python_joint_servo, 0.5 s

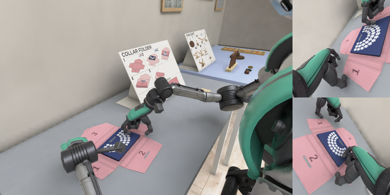R joints 45 21 -51 105 30 -80 24, 488 13 834, -5 -3 -100, 84 53 -6, 37, tips 15 11 114, 15 82 114, 6 44 74, -10 40 66, -21 39 60. L joints 17 42 -14 108 47 -52 -11, 551 232 832, 27 -3 -96, -82 51 -25, 37, tips 14 -11 113, 15 -83 115, 6 -44 74, -10 -40 66, -21 -39 60. Torso joints 235. Base. Camera 134 456 1289, 51 -73 -46, -81 -58 1
right.servo_j([0.785, 0.370, -0.889, 1.838, 0.523, -1.390, 0.422])
right.gripper.move(0.037)
right.move_thumb(0.015, 0.011, 0.114)
right.move_index(0.015, 0.082, 0.114)
right.move_middle(0.006, 0.044, 0.074)
right.move_ring(-0.010, 0.040, 0.066)
right.move_little(-0.021, 0.039, 0.060)
left.servo_j([0.303, 0.733, -0.241, 1.888, 0.815, -0.901, -0.192])
left.gripper.move(0.037)
left.move_thumb(0.014, -0.011, 0.113)
left.move_index(0.015, -0.083, 0.115)
left.move_middle(0.006, -0.044, 0.074)
left.move_ring(-0.010, -0.040, 0.066)
left.move_little(-0.021, -0.039, 0.060)
torso.move(0.235)
base.move(0.000, 0.000, 0.000)

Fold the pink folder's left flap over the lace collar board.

right.servo_j([0.786, 0.366, -0.893, 1.826, 0.526, -1.393, 0.418])
right.gripper.move(0.039)
right.move_index(0.015, 0.086, 0.116)
right.move_middle(0.006, 0.044, 0.075)
left.servo_j([0.313, 0.722, -0.252, 1.886, 0.801, -0.907, -0.183])
left.gripper.move(0.038)
left.move_thumb(0.017, -0.010, 0.113)
left.move_little(-0.021, -0.040, 0.059)
